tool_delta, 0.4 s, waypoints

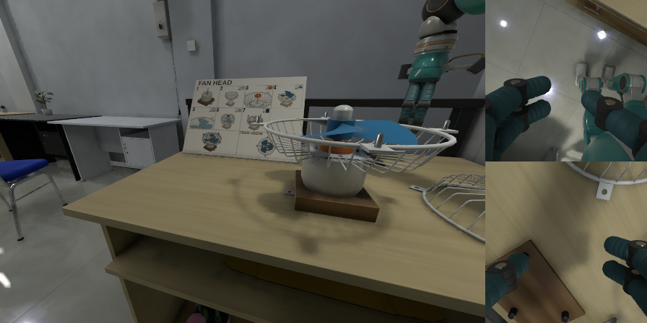R 407 59 426, 1 100 -1, -70 0 -71, 63, tips 0 -41 145, 12 40 146, -12 40 146. L -283 -99 129, 0 100 -1, 99 0 13, 25, tips 0 22 145, 12 -21 146, -12 -21 146. Base. Camera 196, 0 34 94, 100 0 0

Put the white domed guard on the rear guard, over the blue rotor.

R500502500500500501500t500500500i500500500m500500500 L500498501499500499501t500499501i500500500m500500500 B421553395
